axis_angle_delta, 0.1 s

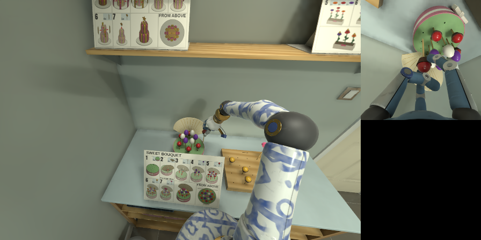R 628 68 1044, 27 26 -92, -14 96 23, 36, tips 0 28 103, 21 11 151, -23 11 151. Base. Camera 25 162 1629, 76 10 -64, 12 -99 0

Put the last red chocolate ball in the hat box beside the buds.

position: 1.5 1.1 -0.3; rotation: 0.04 -0.03 1.00 9.5; gripper: 2.1; thumb: 0.0 0.1 0.0; index: -0.6 -0.1 -0.2; middle: 0.6 -0.1 -0.2
